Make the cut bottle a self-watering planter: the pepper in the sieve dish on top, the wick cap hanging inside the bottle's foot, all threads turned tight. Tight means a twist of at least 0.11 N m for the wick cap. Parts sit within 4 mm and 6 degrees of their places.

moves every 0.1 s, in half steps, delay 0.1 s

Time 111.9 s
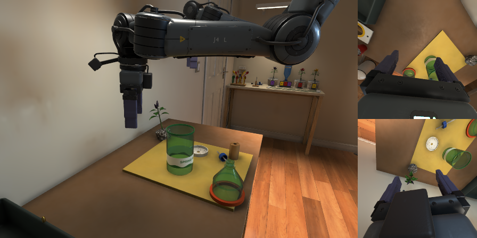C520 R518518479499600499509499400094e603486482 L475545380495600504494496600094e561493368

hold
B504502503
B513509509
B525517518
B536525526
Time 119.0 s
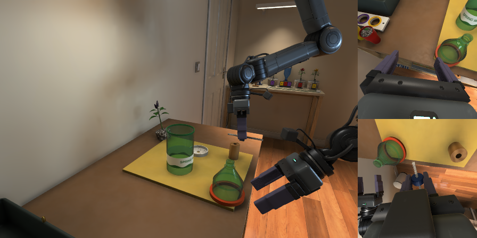C520 R561571411505595469518530594031e638491454 L551581350426567508527518595094e605475299

R491464425480438548500
R481462425482444550500
R472462426481450553500
R462464429483456556500
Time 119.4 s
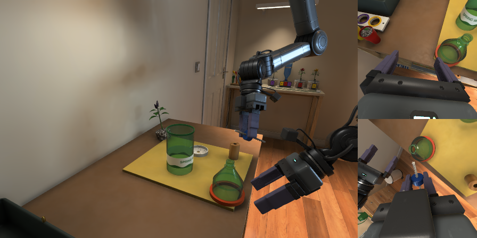C520 R558563394488588454462539584031e636493469 L551581350426567508527518595094e605475299

R455466434485462558500
R446468438486468559500e466512517
R439474445486474559500e467512506
R440488457486480559500
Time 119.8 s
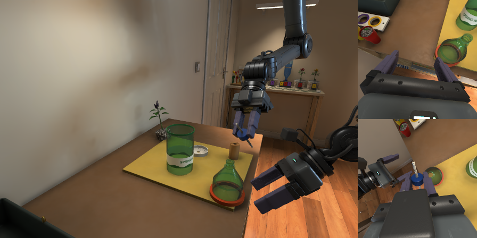C520 R548556380468572438427522564031e628495477 L551581350426567508527518595094e605476299

R445504471486486556500
R466518487491494539500
R488524501496500518500
R497516507
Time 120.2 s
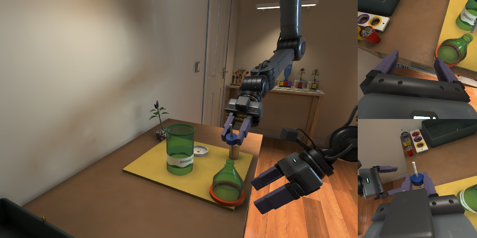C520 R539557374453553429417500556031e622497477 L551581350426567508527518595094e605476299

R499506506
R500502503500500500500
hold
hold
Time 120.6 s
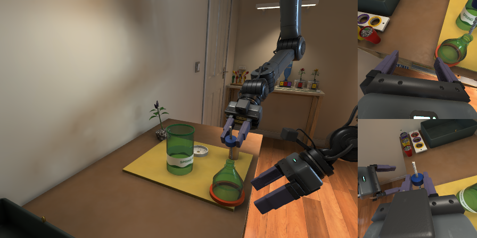C520 R539558375452552429417500556031e622497477 L551581350426567508527518595094e605476299

R497506502
R496516508
R501532512
R509548516
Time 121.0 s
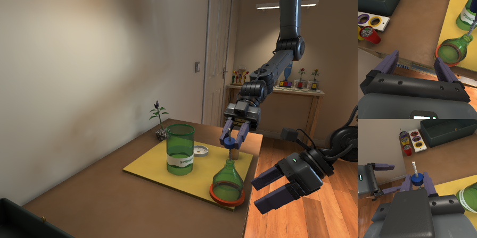C520 R539561376452552429417500556031e621497477 L551581350426567508527518595094e605476299

R512554516
R509550516
R506538513
R505522507
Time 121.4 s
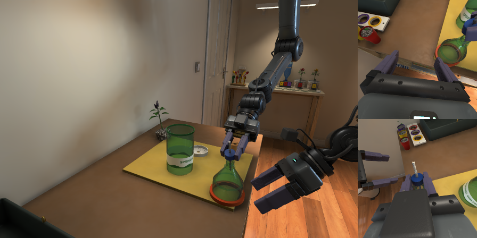C520 R541572380452551429417500556031e619498477 L551581350426567508527518595094e605476299

hold
R500502500
hold
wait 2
R500504500
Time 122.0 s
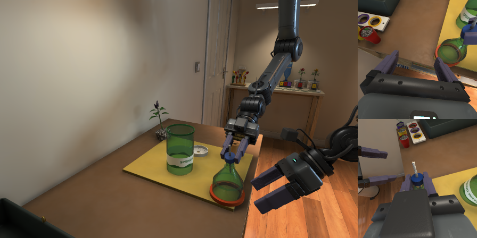C520 R542574380452552429417500556031e619498477 L551581350426567508527518595094e605476299

R500508503
R500508503
R502506506
R506502508
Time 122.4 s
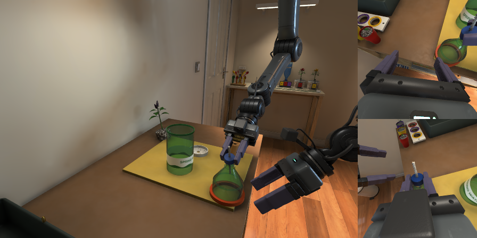C520 R541575381452552429417500556031e618498477 L551581350426567508527518595094e605476299

R507502510495500503500
R506502508486500508500
R503502505483500510500
R502502503480500514500
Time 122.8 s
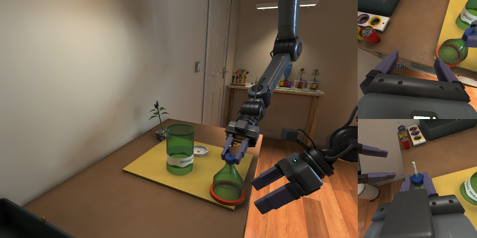C520 R543576382450545426417500556031e619498478 L551581350426567508527518595094e605476299

R502504503479500515500
R502504503479500515500
R501502502480500514500
R501502502484500512500
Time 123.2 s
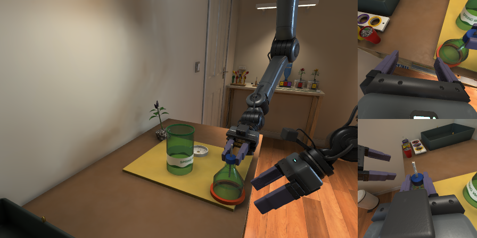C520 R543577383446527420417500556031e616499477 L551581350426567508527518595094e605476299

R501506502490500507500
R500510500495500503500
hold
hold
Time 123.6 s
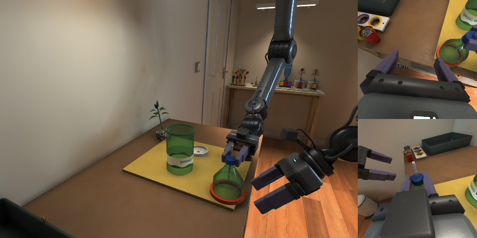C520 R543578383444518419417500556031e612500474 L551581350426567508527518595094e605476299

hold
R500500500500500500500
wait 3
R501502502500500500514
R503504500499500498500
hold
R503504500503498498500
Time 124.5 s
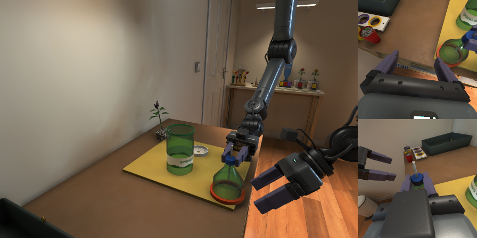C520 R543578383444518419417500556032e611500474 L551581350426567508527518595094e605476299

R500502500511494495500
R498502501517490490500
R500502500529484482500
R502502499540478477500
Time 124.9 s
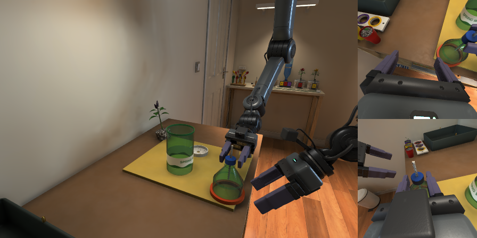C520 R543579383451530418414500552045e612500477 L551581350426567508527518595094e605476299

R502502499547476476500
R501502502549476480500
R501504502550474481500
R504504502550474481500
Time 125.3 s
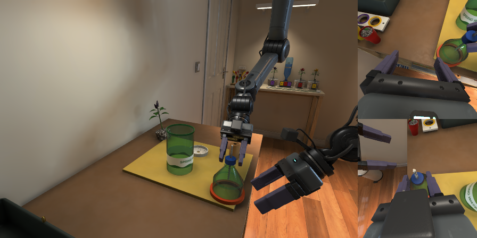C520 R544579383473564428406499535045e609499483 L551581350426567508527518595094e605476299

R501502502550476484500
R501504502551476486500
R501504502552476490500
R500502500553476492500
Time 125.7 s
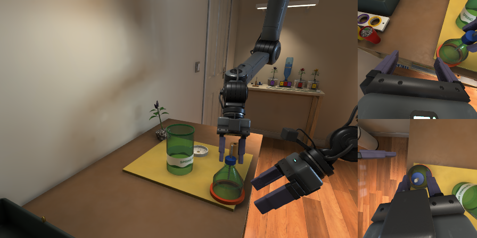C520 R544579384492589455401500517045e597500479 L551581350426567508527518595094e605476299

R501504502554476493500
R498502501552476497460
R501502502540480498460
R501500502529486499460
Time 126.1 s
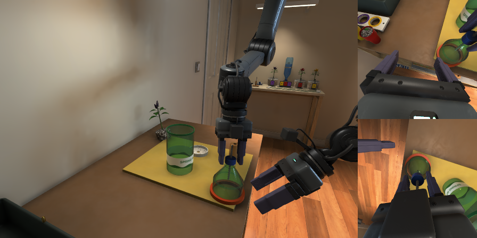C520 R544580384500600491400500499045e586501465 L551581350426567508527518595094e605476299

hold
R500500500504498499460
R501502502502500499468
R503502500500500500500
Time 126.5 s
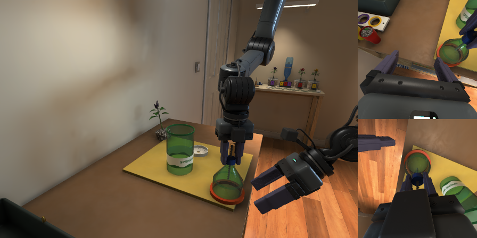C520 R544579384500600500400500494031e582500459 L551581350426567508527518595094e605476299

hold
hold
R500502500
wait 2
R500510500500516500500
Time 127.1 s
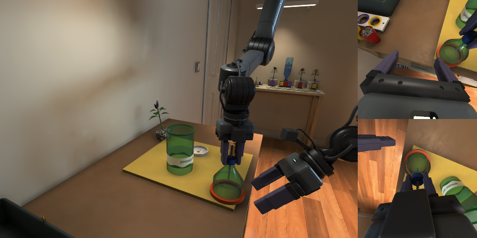C520 R544579384500600500400500494031e582500459 L551581350426567508527518595094e605476299

R500516500500536500500
R500520500500562500500
R502522499500584500500
R501518502500594500500
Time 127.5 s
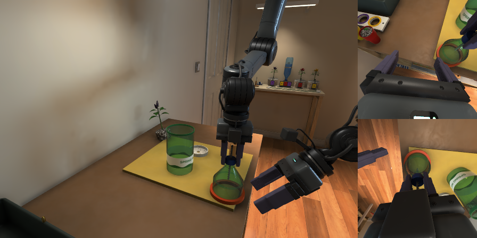C520 R544580384500600501404500528032e585500459 L551581350426567508527518595094e605476299

R503514500500596500500
R503512500500598500500
R503508500498598501500
R504506499500596500500
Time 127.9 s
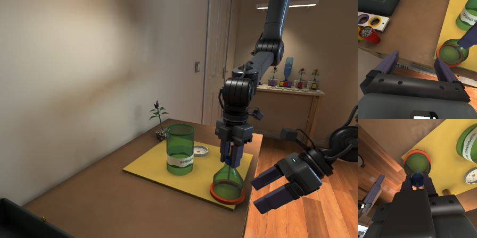C520 R544580384500600500447500585031e591501457 L550581350426567508527518595094e605476299

R504502499500592500500 L502500499
R503500500500574500500
R500500500500550500500
R497500500500526500500 L498500501501500502500
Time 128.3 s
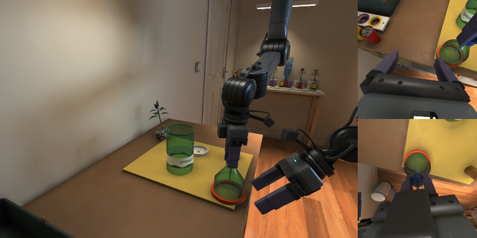C520 R544580384501600500505500600031e595501455 L551581350426567508527518595094e605476299

L500500500
hold
R500500500
R500496500 L498498501502498499500
R500482500 L490488507515494497500
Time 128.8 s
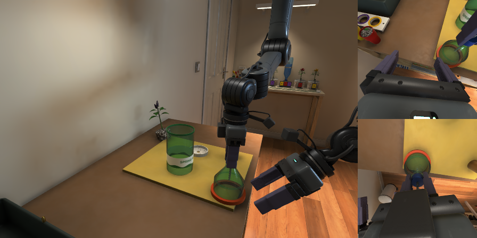C520 R544580384501600500512500599031e596501454 L551581350426567508527518595094e605476299

R500466500497496502500 L480478514533488491460
R497452500487474506500 L464466515556480482460
R495446503478448513500 L453456516575472474460
R493450510472436522500 L452456515582468466500
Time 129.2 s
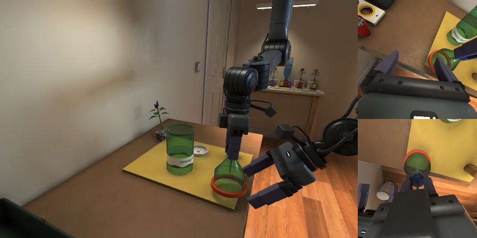C520 R544572384497600493498506600031e598501458 L545575353431569522515484598094e602471292

R495460513471432525500 L456458514583468461500
R494468516473430531500 L459458515581466452471
R493470517474432536500e544490552 L459458512578466444500
R495472521476434539500e523490567 L463462514573468441500
